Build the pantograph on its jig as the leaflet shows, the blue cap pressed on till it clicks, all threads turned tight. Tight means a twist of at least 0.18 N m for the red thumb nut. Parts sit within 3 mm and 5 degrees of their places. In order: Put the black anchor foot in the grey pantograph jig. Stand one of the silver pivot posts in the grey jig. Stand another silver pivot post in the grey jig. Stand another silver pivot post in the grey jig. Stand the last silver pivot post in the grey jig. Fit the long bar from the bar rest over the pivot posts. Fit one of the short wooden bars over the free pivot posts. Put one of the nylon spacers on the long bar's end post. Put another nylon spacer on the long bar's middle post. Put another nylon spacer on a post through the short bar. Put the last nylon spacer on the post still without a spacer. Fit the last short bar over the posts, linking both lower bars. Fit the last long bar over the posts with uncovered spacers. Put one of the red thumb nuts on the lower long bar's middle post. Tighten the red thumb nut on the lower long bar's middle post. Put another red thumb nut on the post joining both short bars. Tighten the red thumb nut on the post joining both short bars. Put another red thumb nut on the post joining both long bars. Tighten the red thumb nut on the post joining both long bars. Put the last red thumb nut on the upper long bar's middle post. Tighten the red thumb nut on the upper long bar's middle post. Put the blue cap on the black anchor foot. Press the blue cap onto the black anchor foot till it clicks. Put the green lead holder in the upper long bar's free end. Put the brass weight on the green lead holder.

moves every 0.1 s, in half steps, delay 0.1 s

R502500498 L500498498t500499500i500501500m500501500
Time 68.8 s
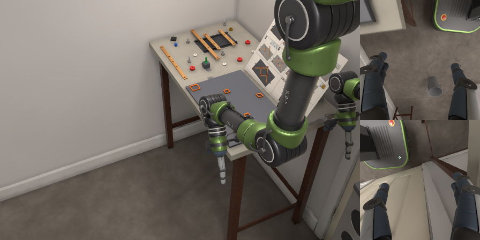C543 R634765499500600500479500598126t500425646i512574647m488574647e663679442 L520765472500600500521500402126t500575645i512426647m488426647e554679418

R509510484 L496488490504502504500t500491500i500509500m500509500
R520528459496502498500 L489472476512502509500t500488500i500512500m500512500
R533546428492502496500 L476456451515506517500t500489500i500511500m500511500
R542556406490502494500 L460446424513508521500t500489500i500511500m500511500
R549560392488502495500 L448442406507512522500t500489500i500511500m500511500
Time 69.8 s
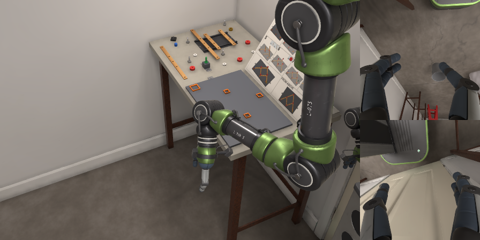C543 R650783462507599484482517597126t500425646i512574647m488574647e670679425 L501745443487599504507505400072t500545646i512456647m488456647e570678400

R554528377482500491500 L465468446488506491500t500489500i500512500m500512500
R556522377482502491500 L483484471t500488500i500512500m500512500
R556516375482502491500 L494494490496500498500t500488500i500512500m500512500
R556512375480500491500 Lt500487500i500513500m500513500
R554508375480500491500 Lt500487500i500513500m500513500
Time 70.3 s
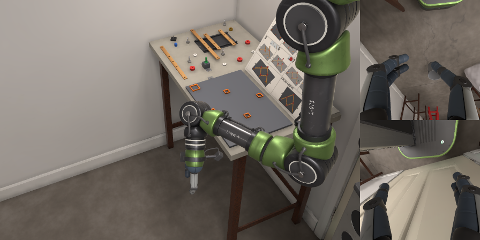C543 R661788437513595472484530594126t500425646i512574647m488574647e673677417 L497741436491600499504499400042t500530646i512471647m488471647e570678403

R554502377480500491500 L500500500t500487500i500513500m500513500
R554498375480500491500 Lt500495498i500504499m500504499
R554492375480500491500 Lt500486494i500511496m500511496
R551490384480500491500 Lt500495499i500504499m500504499
R543488400482500493500 Lt500488496i500509497m500509497
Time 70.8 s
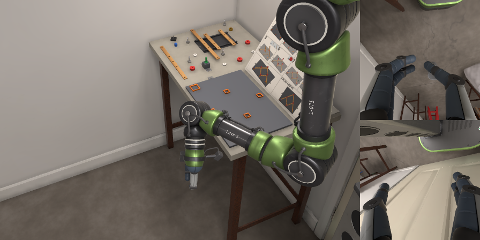C543 R674787406520587456487547587126t500425646i512574647m488574647e679673405 L497741436491600498505499400008t500512643i512487645m488487645e569678403

R531490428488500495500 Lt500485494i500512496m500512496
R516494461 Lt500501501i500500501m500500501
R505498488 Lt500509504i500495503m500495503
hold
hold
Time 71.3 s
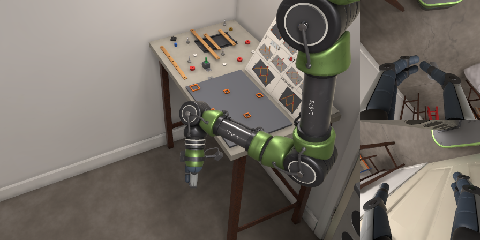C543 R678786397522585451488552585126t500425646i512574647m488574647e681672403 L497741436491600498505499400007t500513644i512488646m488488646e569678403

Lt500503501
B500502498
B499509494
B498518488
B497526483
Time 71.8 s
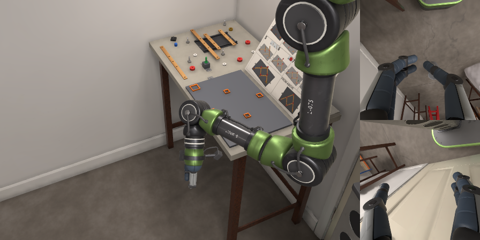C543 R676786396521585451489552585126t500425646i512574647m488574647e680672402 L496741437491600498503499400012t500515645i512486647m488486647e568678403

B496534477
B495542472
B495549467
B495555463
B494559460
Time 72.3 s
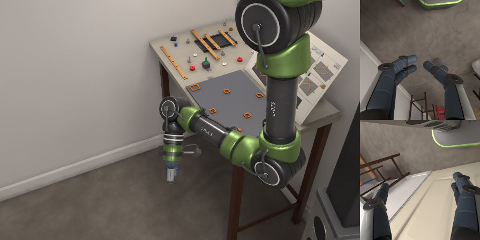C543 R651786381515585449499552585126t500425646i512574647m488574647e655672387 L476741443491600500492499400012t500515645i512486647m488486647e543678402

B494563458
B494565456
B494567455
B494567455
B494566455
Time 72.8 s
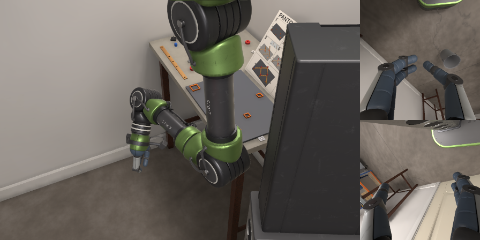C543 R612786366507585447513552585126t500425646i512574647m488574647e617672371 L450741457491600501476499403012t500515645i512486647m488486647e510678404

B494563457
B494560459
B495556462
B495550466
B495544471
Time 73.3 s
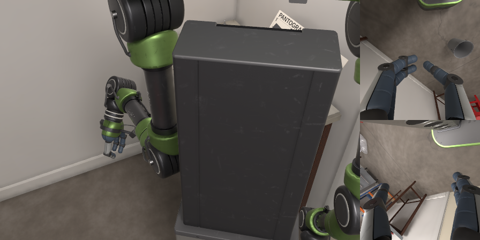C543 R575786359499585447525552582126t500425646i512574647m488574647e581672363 L428741472492600502461499408012t500515645i512486647m488486647e480678412

B496537475
B497529480
B498520486
B499511492
B500505496
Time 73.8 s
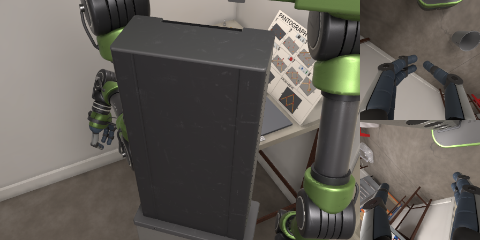C543 R559786358496585447531552580126t500425646i512574647m488574647e566672361 L420741480492600503455499410012t500515645i512486647m488486647e468678416

B500504496
B500508491
B501514485
B502520478
B502526473
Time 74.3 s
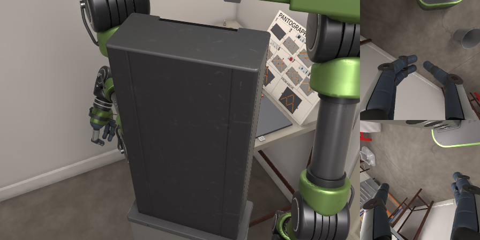C543 R553786357493585447534552578126t500425646i512574647m488574647e559672361 L420741486491600503451499413012t500515645i512486647m488486647e463678420

B503530467
B504535462
B505539457
B505543453
B506547448
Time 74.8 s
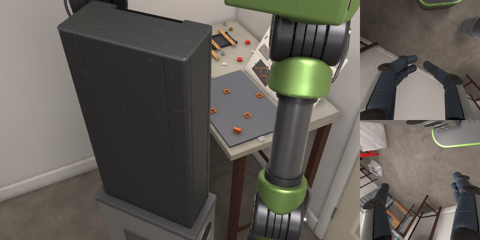C543 R529786360485585449545552573126t500425646i512574647m488574647e535672362 L416741507492600505439499421012t500515645i512486647m488486647e450678435

B506551444
B507554440
B507558437
B508561433
B509563430
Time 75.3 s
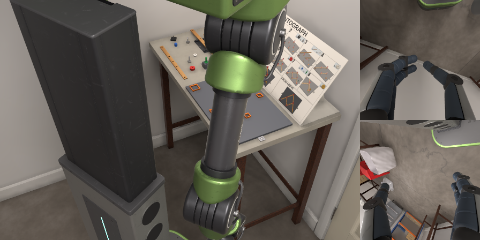C543 R497786368475585453559552562126t500425646i512574647m488574647e508672368 L417741535493600506424499435012t500515645i512486647m488486647e437678455

B510565428
B510567426
B510568425
B510569424
B510570423
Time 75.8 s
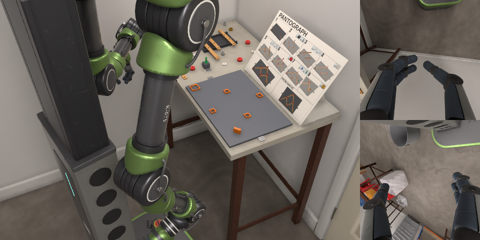C543 R455786393462585462575552541126t500425646i512574647m488574647e462672392 L429741577496600508408499461012t500515645i512486647m488486647e423678497

B510570422
B510569423
B510569424
B510568425
B509566426
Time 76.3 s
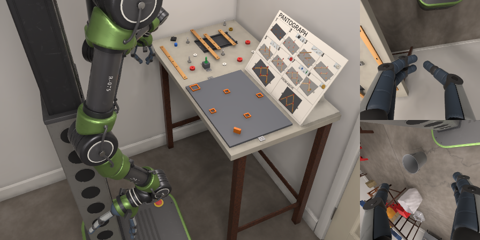C543 R427786423454585473583552520126t500425646i512574647m488574647e436672417 L448741608498600508401499486012t500515645i512486647m488486647e422678528

B509564428
B509563431
B508560434
B507557437
B507554441
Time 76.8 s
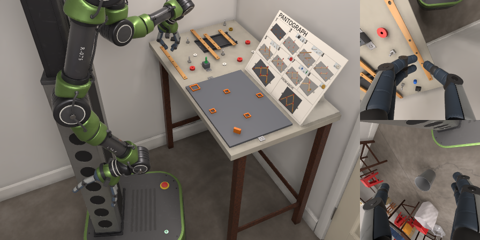C543 R406786464448585487585552496126t500425646i512574647m488574647e411672459 L479741634500600509401499514012t500515645i512486647m488486647e433678569

B507551445
B506546449
B505542453
B504538458
B503534463
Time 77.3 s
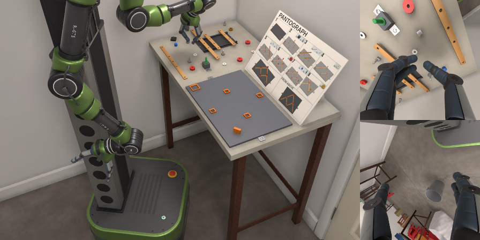C543 R399786493447585497583552480126t500425646i512574647m488574647e403672487 L502741647502600508405499533012t500515645i512486647m488486647e445678591

B503528468
B502523474
B502518480
B501514486
B501508491
